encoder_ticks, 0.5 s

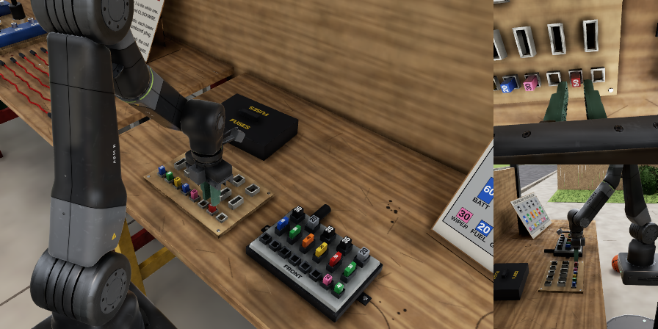R joints -25 29 109 0 41 25, 422 95 62, 0 0 -100, -1 -100 0, 20. Torso joints 449. Base. Camera -56 -493 795, 55 54 -64, 70 -72 -1
1766,2382,3291,2048,2519,2335,20,449,0,0,2048

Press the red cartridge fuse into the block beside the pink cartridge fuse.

1768,2402,3296,2047,2495,2334,20,449,0,0,2048
